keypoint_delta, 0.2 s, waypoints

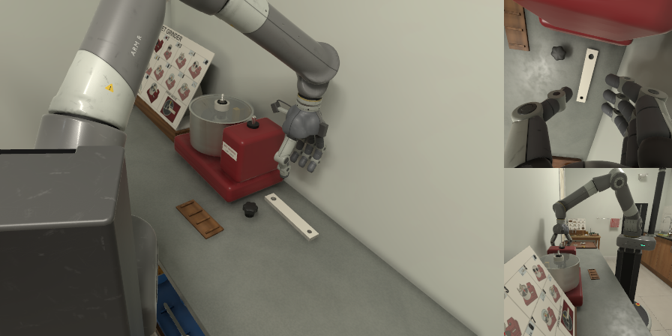R 177 520 783, 0 100 1, 69 -1 72, 55, tips 0 -40 176, 30 39 178, 0 38 178, -30 39 178. Base. Camera 691, 7 57 82, 99 -12 0

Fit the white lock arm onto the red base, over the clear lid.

R512547486491500502510500496t500500499i500500500m500500500r500499500 B500500500
